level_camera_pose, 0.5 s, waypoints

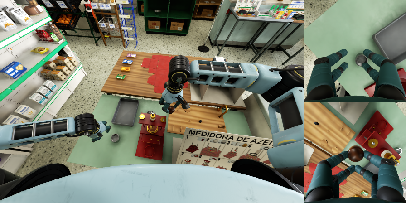R 85 435 260, 0 100 1, -87 0 -50, 28, tips 19 -21 130, 19 23 131, -19 5 126, -19 -5 125. L -298 600 178, -15 98 14, 69 0 72, 36, tips 19 26 131, 19 -26 131, -19 -26 131, -19 26 131. Base. Camera 730, 0 84 55, 100 0 0
R521609315500600501413500450028t500500500i500500500m500500500r500500500 L425650294485598514569500572036t500500500i500500500m500500500r500500500 B500500500

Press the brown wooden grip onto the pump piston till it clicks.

R499592311500600499413500451013t500521492i500465483m500485492r500515492 Li500501500
